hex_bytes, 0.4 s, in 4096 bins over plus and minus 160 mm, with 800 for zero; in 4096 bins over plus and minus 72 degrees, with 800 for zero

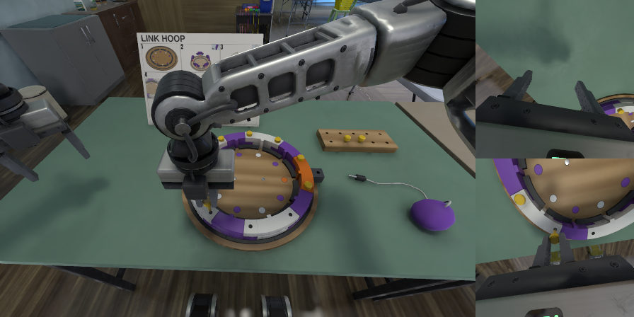R -61 317 182, 0 100 0, 100 0 0, 17. L -381 286 252, 0 100 0, 74 0 67, 83. Base. Head 2 47. Camera 416, 0 73 68, 100 0 0

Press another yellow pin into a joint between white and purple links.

7FF80D8F3800800800FF18008008008008008003ED800800800800800
